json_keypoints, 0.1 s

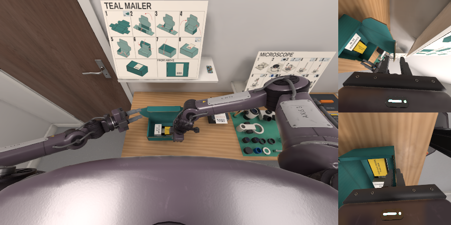R 340 -27 84, 0 21 -98, -100 -1 0, 9. L 415 159 234, 53 -81 -26, 44 0 90, 30. Base. Head 0 60. Camera 123 2 755, 50 0 -87, 0 -100 0
{"right": {"points": [339.7, -52.2, 200.9, 354.2, -27.2, 83.6, 325.0, -27.5, 83.5]}, "left": {"points": [351.5, 256.1, 265.5, 425.8, 159.0, 256.7, 403.5, 158.9, 211.9]}, "base": [0.0, 0.0, 0.000], "head": [-0.002, 1.046]}

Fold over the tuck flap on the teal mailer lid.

{"right": {"points": [340.1, -76.0, 235.7, 388.3, -55.4, 123.4, 326.6, -55.2, 114.2]}, "left": {"points": [341.0, 274.1, 278.5, 436.2, 194.9, 257.4, 395.0, 196.3, 195.9]}, "base": [0.1, 0.1, 0.000], "head": [-0.003, 1.046]}
